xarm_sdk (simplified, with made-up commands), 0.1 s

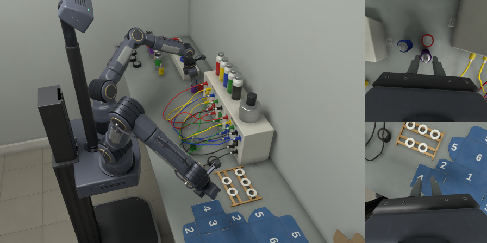R 391 -458 160, 41 22 -88, 47 -88 0, 23. L 605 420 78, 18 0 -98, -1 -100 0, 34. Base. Camera 19 -1293 1301, 22 73 -65, 96 -29 0
right.set_servo_cartesian([391.2, -457.7, 159.8, -179.9, -27.9, 28.2])
right.set_gripper_position(182)
left.set_servo_cartesian([604.6, 419.9, 77.6, -180.0, -10.3, -0.6])
left.set_gripper_position(264)
base.move(0.0, 0.0, 0.0)

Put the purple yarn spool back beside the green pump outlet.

right.set_servo_cartesian([391.4, -457.6, 159.8, -179.9, -28.0, 28.1])
left.set_servo_cartesian([604.8, 419.9, 74.7, -180.0, -10.3, -0.6])
base.move(-0.1, 0.0, 0.0)
